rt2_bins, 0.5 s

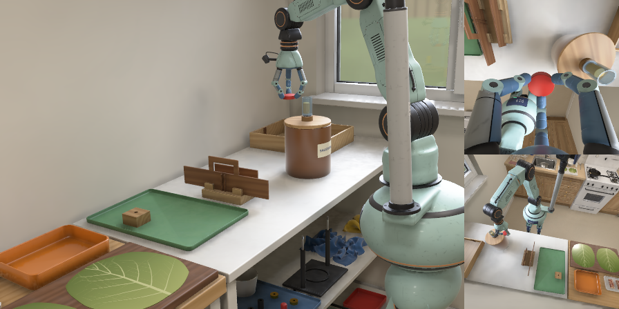R 456 -154 324, 2 0 -100, -45 -89 -1, 39, tips 0 -28 146, 23 13 146, -25 13 146. Base. Camera -484 1446 666, 57 -77 -29, -81 -59 -5

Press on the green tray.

0 130 45 130 128 127 91 211 128 128 128 128 128 128 128 128 128 128 128 128
